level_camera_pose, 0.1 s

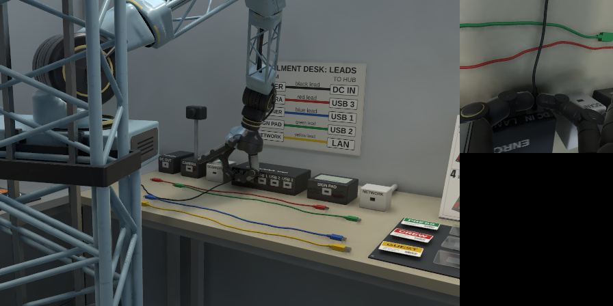R 21 386 1553, -26 96 14, -80 -29 52, 2, tips 0 -16 158, 30 123 159, 0 10 161, -30 119 162. Camera 419, 0 19 98, 100 -2 0
R505597638474596514420471552002t500500500i500500500m500500500r500500500

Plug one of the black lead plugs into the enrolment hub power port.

R505597638474596514420471552004t500499500i500502499m500501500r500501500
